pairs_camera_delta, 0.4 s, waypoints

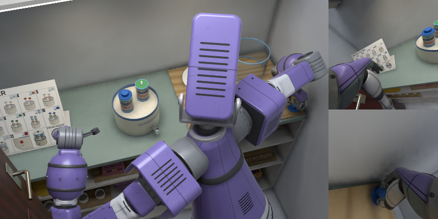R 617 -20 1619, 3 63 78, 87 36 -32, 24, tips 15 27 124, 24 67 125, 6 66 125, -10 40 61. L -326 136 1220, 2 63 78, 60 61 -51, 96, tips 15 13 123, 21 -106 124, 4 -106 125, -13 -107 122. Base. Camera 1307, -3 -63 -78

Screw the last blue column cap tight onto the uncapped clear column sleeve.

R: position x=-65 y=-35 z=-29 rotation rx=-0.7 ry=-13.5 rz=-16.1 grip=-15 thumb thumb_x=+1 thumb_y=+14 thumb_z=-3 index index_x=-1 index_y=-7 index_z=-2 middle middle_x=+0 middle_y=-6 middle_z=-2 ring ring_x=+0 ring_y=+1 ring_z=-4 | L: position x=+0 y=+0 z=+0 rotation rx=+0.4 ry=+0.6 rz=-0.1 thumb thumb_x=+0 thumb_y=+0 thumb_z=+0 index index_x=+0 index_y=+0 index_z=+0 middle middle_x=+0 middle_y=+0 middle_z=+0 | base forward=+0 left=+0 turn_left=+0.0
